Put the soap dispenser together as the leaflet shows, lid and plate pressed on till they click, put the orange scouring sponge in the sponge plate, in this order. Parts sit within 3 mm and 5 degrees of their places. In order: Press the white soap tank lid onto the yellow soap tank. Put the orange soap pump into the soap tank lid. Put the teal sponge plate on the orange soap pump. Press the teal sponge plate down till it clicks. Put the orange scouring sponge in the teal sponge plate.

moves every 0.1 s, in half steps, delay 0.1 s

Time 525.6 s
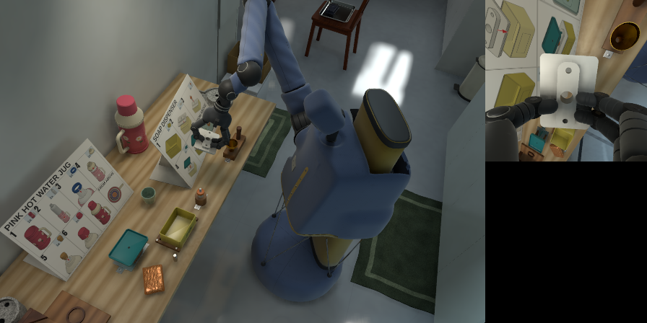C552 R482780490470594485595529489026t500476657i515524659m485524659e527689614

B500500553
B500500543
B500500532
Rt500514492i500489496 B500500520
hold
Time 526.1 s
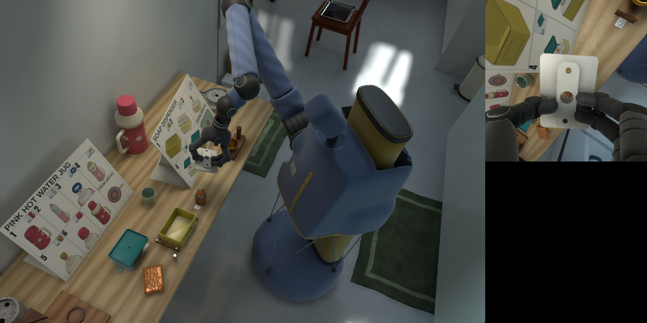C552 R484780468473594481596529505026t500476657i515524659m485524659e506689595

hold
hold
hold
hold
R501500489501502498500
R497504479502504496500
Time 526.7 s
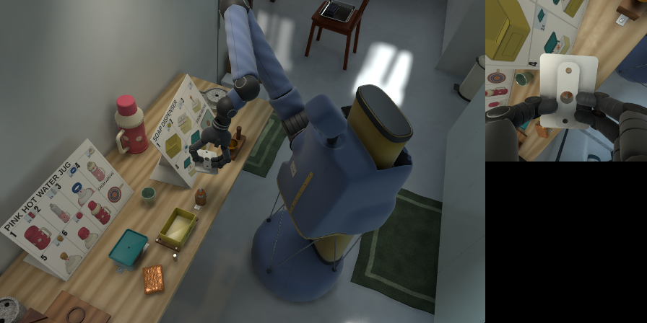C552 R484780467473594480596529505026t500476657i515524659m485524659e505689593

R488512459503508495500
R485518439502512492500
R480524422503516488500e461496410
R477528409505518485500e460498394
R475530404506520483500e458506384
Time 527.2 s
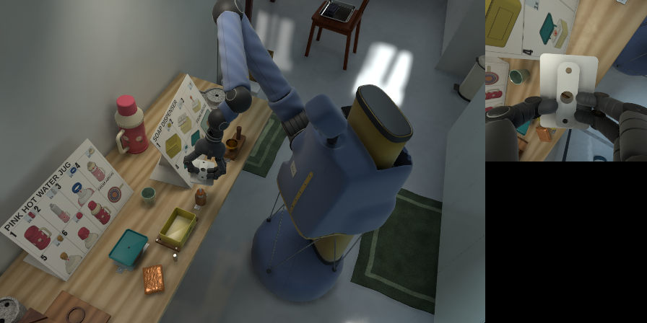C552 R480784454478596485598521497026t500476657i515524659m485524659e497687576

R473530403505522485500e457512382
R474530401505522485500e461516382
R474530401505522485500
R473532403506520487500
R473532407507518490500
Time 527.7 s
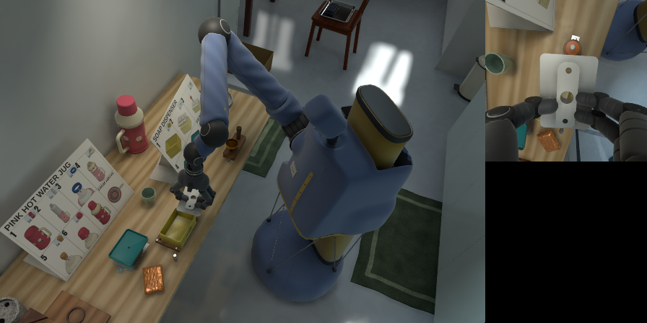C552 R472794427493600494597506477026t500476657i515524659m485524659e487690542

R479526419505514494500
R484520432502510496500e492520423
R490512455501506498500
R495508473501504498500
R500502487
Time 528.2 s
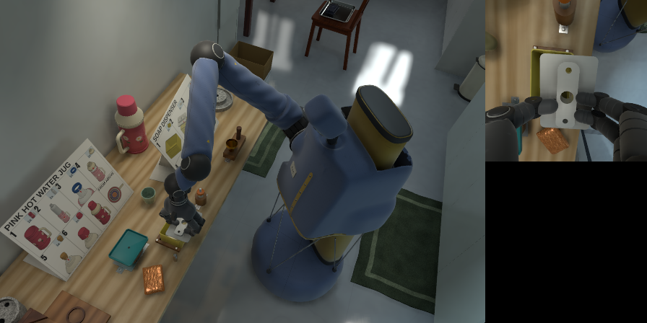C552 R466801408500600500594500466026t500476657i515524659m485524659e484696517

hold
hold
R503496499499500502500
hold
R500498500
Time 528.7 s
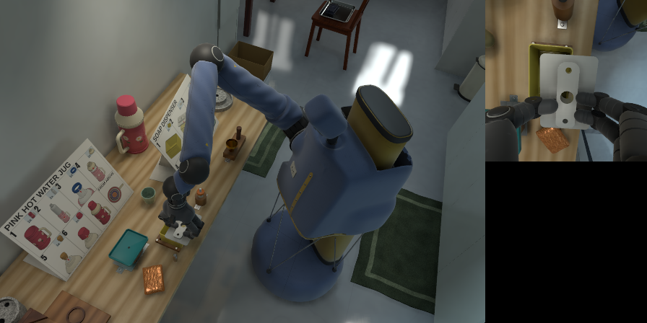C552 R466802406500600500594500465026t500476657i515524659m485524659e484696515

R497500505
R492502512500502500500
R483506523500504500500
R475510530500504500500
R475514530
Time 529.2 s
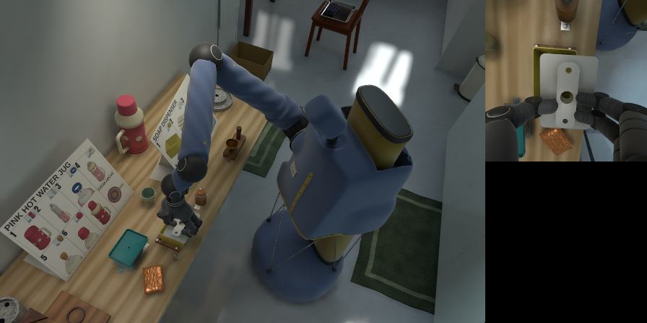C552 R463803409500600499593500464026t500476657i515524659m485524659e482697518

R482518524500502500500
R492522512502502501500
R499522502e494510495
R503516499e495508496
R503510499e492510498
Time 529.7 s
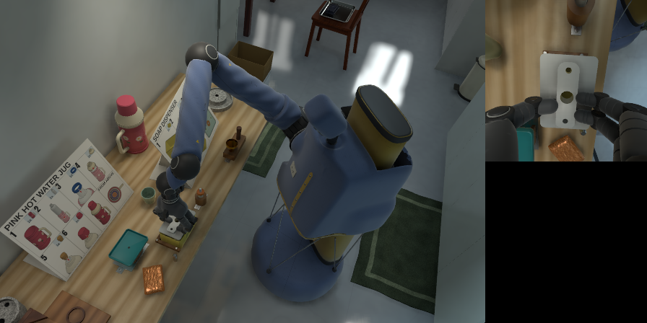C552 R459808414500600500592500462026t500476657i515524659m485524659e479700522

R503510499e492510498
R503508499e494508499
R503504499e494506499
Re496504500
hold
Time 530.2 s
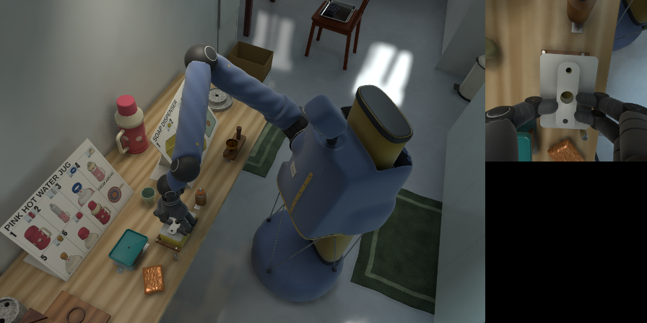C552 R459811414500600500592500462026t500476657i515524659m485524659e478701522

hold
R503506499
R503514499
R503520499
R503522499
R502522501
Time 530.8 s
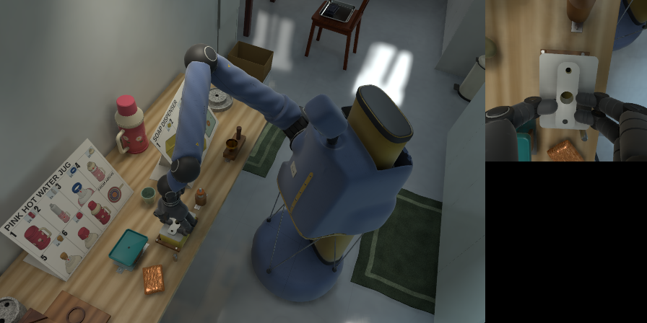C552 R459812414500600499592500462026t500475656i515524658m485524658e477702522

Rt500514494i500488496
R502514501
R502504501
R502496501
R503490499500500500500
R503490499
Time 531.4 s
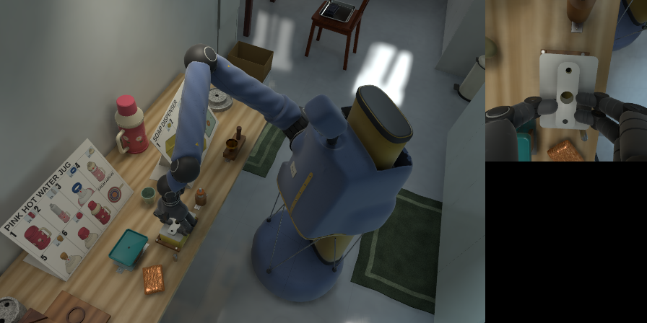C552 R459811414500600500592500462026t500476657i515524659m485524659e477702522

hold
R503492499
R503494499
hold
hold
Ri500489495
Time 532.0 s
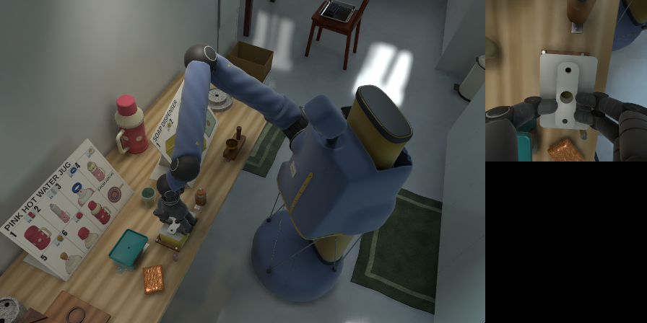C552 R459811414500600499592500462026t500475657i515524659m485524659e478702523

R503498499t500507497i500494498m500494498
R503502499t500499500i500500501m500499500
Rt500498500i500501500m500501500
Rt500497500i500503500m500503500
Rt500497499i500504499m500504499
R501498498t500493502i500507500m500507500
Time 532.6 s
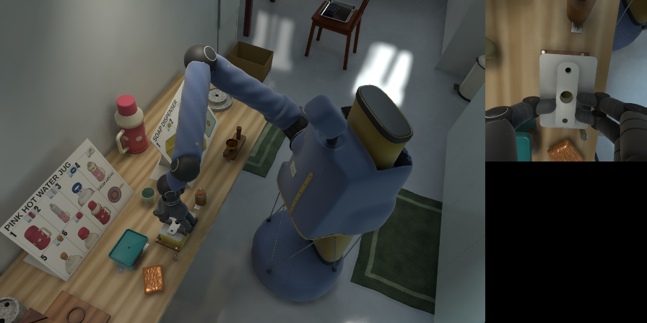C552 R459811414500600500592500462031t500472657i515526660m485526660e477702522

R503490499t500494501
R504480502
R511468514499500502500e513482519
R520464532
R534466558496498505500
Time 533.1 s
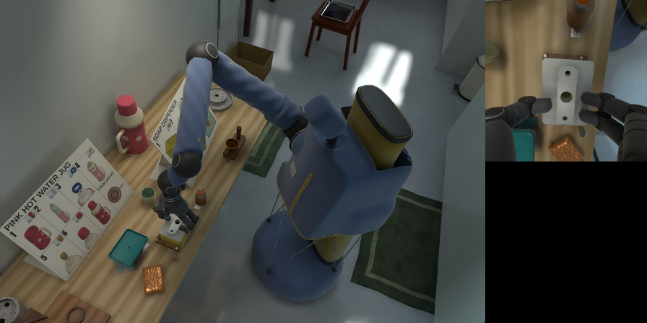C552 R460806417499600499592500462043t500466658i515532660m485532659e479699524

R543472578495496506500
R548474589495496506500e514484606
R552476591495496506500e520486607
R551478589496496509500
R548482585492496512500
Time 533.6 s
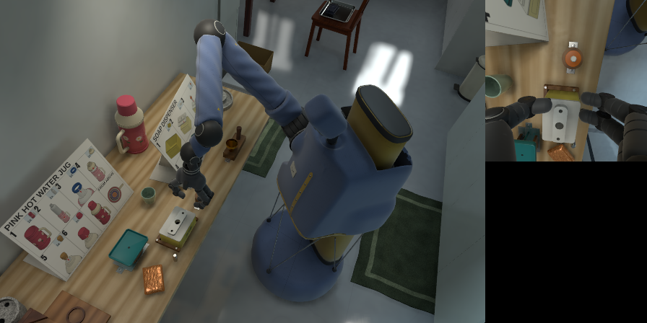C552 R472799439492599493594505465043t500466658i515532660m485532659e483694551

R540486570492494512500
R533488556493494510500
R523492535497498507500e516500550
R515494520e510498529
Re502502514
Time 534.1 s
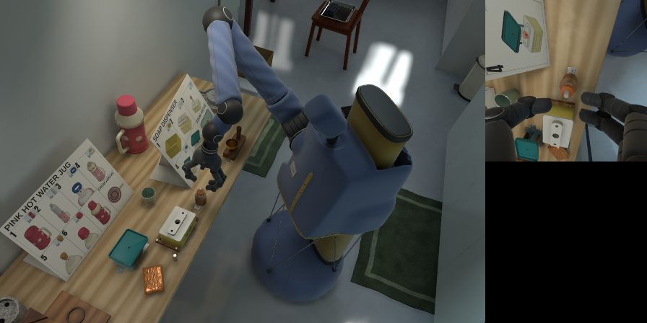C552 R480796455483598486594512468043t500466658i515532660m485532659e489694574

R504498502
R502498501500498500500
R503498499
R503498499500500500500
hold
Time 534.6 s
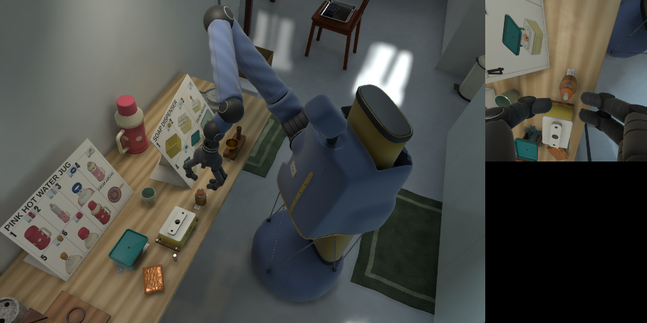C552 R481796456483598486594512468043t500466658i515532660m485532659e490694576

hold
R504498497
R504498495
hold
hold
hold
